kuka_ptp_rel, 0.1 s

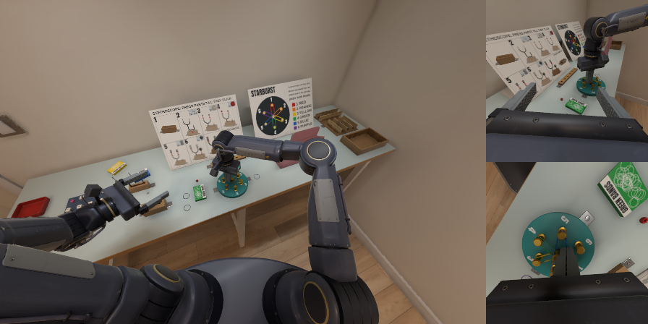R joints -3 72 55 75 111 -82 -91, 501 66 48, 0 0 -100, 36 93 0, 0. L joints 58 3 2 131 73 71 24, 368 300 204, 77 -59 -24, -63 -77 -12, 110. Torso joints 512. Base. Camera 51 0 673, 66 0 -75, -1 -100 0

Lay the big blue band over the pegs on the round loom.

R: PTP_REL {A1 0.07, A2 -0.33, A3 -0.17, A4 1.02, A5 0.11, A6 0.37, A7 3.94}
R: GRIP(3.1)
L: PTP_REL {A1 0.02, A2 0.07, A3 -0.02, A4 0.03, A5 0.01, A6 0.00, A7 -0.12}
